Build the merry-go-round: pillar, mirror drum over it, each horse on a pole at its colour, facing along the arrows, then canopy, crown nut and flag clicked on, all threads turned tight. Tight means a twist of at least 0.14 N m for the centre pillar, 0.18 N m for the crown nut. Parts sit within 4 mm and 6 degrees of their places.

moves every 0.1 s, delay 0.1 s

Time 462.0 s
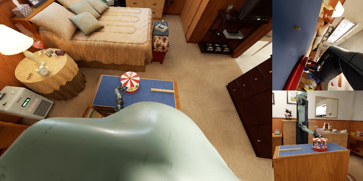C562 R464718376554525581420485558004t519539648i521573650m508552589r487548579e502666251 E521562

R502502504
R502502503
R502502503
R502502503
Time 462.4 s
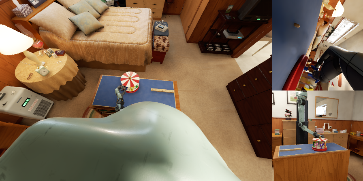C562 R465718377554525581420485558004t519540648i521573650m508552589r487548579e501666251 E521562

R502503504
R503503504
R503502504t500499501
Ri499501501
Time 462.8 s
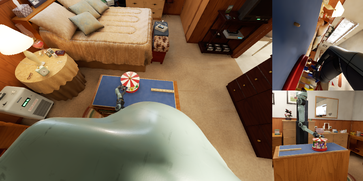C562 R465718377553525581420485558003t519540648i521572650m508552589r487548579e501666252 E521562

hold
hold
R502503503t500499500i499502500
R501503503
